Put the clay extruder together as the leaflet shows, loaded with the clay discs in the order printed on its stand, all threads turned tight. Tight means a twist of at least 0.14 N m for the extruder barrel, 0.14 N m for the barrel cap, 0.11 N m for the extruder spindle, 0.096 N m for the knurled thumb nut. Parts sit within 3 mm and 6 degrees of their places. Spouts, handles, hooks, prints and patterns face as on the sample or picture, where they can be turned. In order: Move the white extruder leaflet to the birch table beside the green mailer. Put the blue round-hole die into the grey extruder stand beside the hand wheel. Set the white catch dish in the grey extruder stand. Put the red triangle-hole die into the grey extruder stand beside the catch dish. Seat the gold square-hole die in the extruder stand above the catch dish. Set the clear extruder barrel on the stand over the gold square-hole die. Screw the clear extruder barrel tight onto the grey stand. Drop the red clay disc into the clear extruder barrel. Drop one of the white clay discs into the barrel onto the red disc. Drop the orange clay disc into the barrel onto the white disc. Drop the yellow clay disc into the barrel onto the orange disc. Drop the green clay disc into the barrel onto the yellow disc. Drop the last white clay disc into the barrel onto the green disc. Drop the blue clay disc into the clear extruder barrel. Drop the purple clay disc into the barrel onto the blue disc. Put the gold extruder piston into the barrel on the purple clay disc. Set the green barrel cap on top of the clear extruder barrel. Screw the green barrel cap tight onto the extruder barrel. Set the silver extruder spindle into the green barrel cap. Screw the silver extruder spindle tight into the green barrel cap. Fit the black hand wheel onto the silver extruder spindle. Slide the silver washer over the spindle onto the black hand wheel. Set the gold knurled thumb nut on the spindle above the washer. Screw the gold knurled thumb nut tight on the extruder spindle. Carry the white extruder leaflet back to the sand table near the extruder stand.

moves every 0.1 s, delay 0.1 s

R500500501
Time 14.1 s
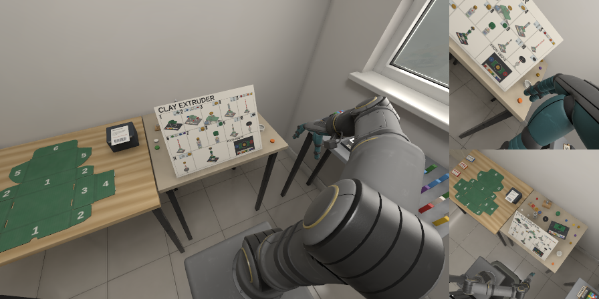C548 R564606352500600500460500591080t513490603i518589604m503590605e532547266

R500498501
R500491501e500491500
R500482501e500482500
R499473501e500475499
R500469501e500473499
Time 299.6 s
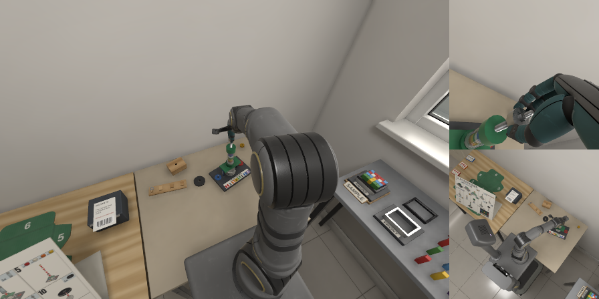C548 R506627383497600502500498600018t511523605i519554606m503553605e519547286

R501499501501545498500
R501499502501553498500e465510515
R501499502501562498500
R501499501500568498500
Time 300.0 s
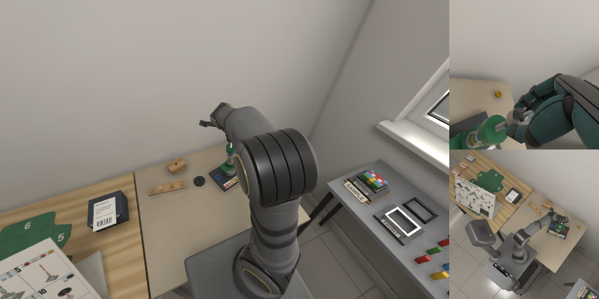C548 R506627383498600503550498587018t513523604i519554606m503553605e513548288

R500499501500570498500
R500499501499570498500
R500500501499568499500
R500500500499558499500
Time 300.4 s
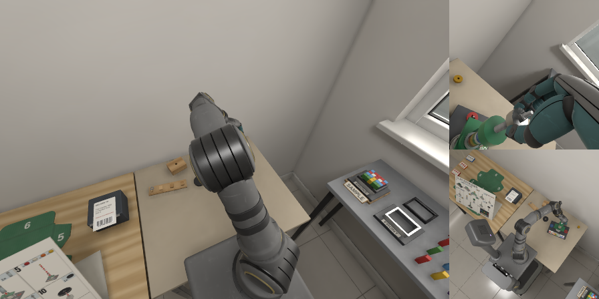C548 R506627384501600504597498525018t513522604i519554606m503552605e496557299

R500500500499544499500
R500500500499526499500
hold
hold
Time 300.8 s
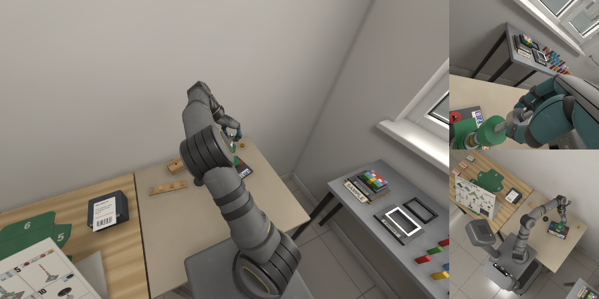C548 R506627383504600502595497469018t512522604i519554606m503552605e491568311

hold
Rt504521493i498483494m501495498
Rt502510498i499492498m501498499
Rt500499500i501500500m499500500
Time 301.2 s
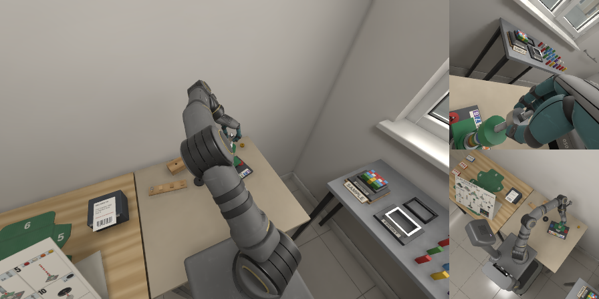C548 R506627383504600501594497466018t513522604i518554606m503552605e490569313

R501500501500499500500i501501500m500501500
R501500501500497500500t500499500i500501500m500502500
R500500501500488500500t500498500i500502500m500502500
R500499500500477500500t500497500i500503500m500503500
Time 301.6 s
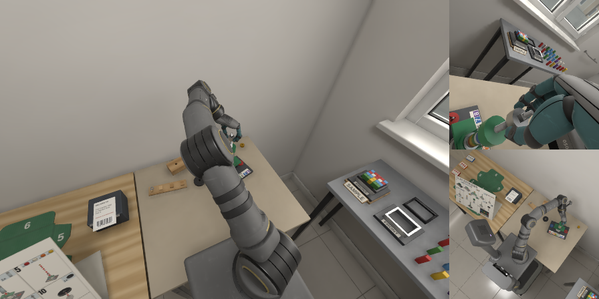C548 R506627383504600501594497467022t513520604i519556606m503554605e491569312

R501499500500459500500t500494500i499507499m500508500
R501499500500445500500t500497500i499505499
R501499500500435500500t500499500m501504500
R500500500500431500500
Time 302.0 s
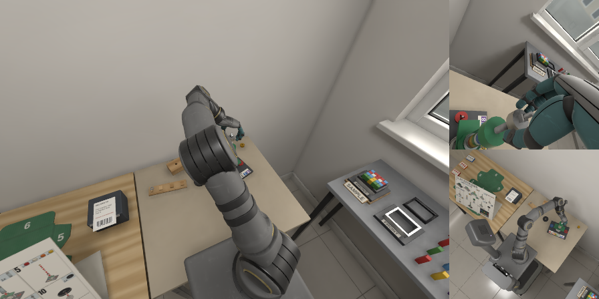C548 R506627384503600503600497506033t512516605i518561605m503561605e493561303

R499500500500430500500
R499501500500431500500
R498500499500439500500
R499500500500448501500
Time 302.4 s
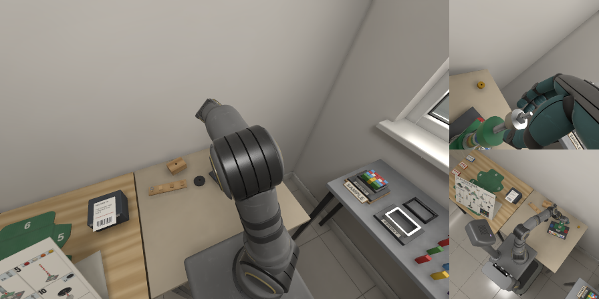C548 R506627384500600504564497577033t512516605i518562605m504562605e509550290

R499500500500454501500
R500499501500459500500
R502499501501462500500
R502499501501465500500
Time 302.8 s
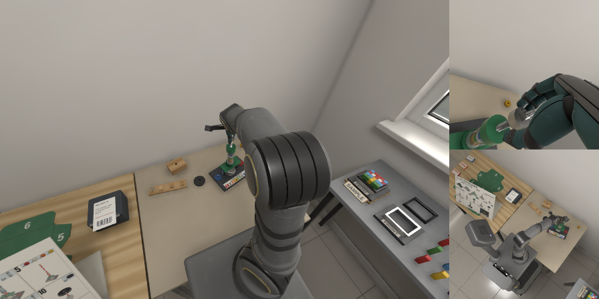C548 R505627383497600502511498599033t512516605i518562605m504562605e518547286

R502499501501465500500
R500499502500461500500
R499499502500455500500
R499499502501448501500
